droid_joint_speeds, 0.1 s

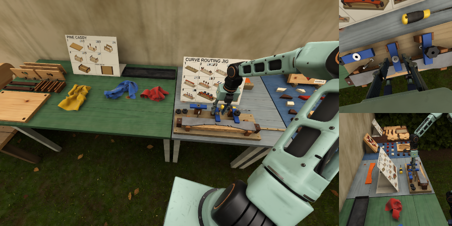R joints 32 48 45 101 -44 50 23, 538 8 910, 0 0 -100, 18 -98 0, 46. Torso joints 400. Base. Camera -8 155 1528, 58 16 -80, 27 -96 0

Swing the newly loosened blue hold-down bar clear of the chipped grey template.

[-0.06, 0.07, -0.08, -0.01, -0.05, -0.08, 0.04, 0.66, 0.000, 0.000, 0.000, 0.00]
